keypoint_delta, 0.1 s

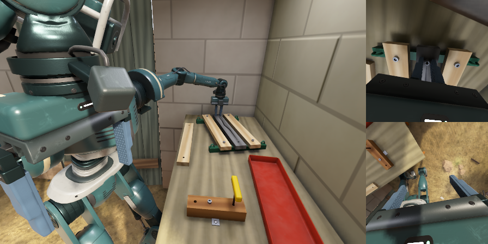R -116 161 171, 0 100 0, -42 0 -91, 110. L 242 440 1111, -1 100 1, 100 1 -1, 19. Base. Camera 1322, 0 41 91, 100 0 0

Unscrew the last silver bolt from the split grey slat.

R500500500 L500500500495500481505499519 B500500500
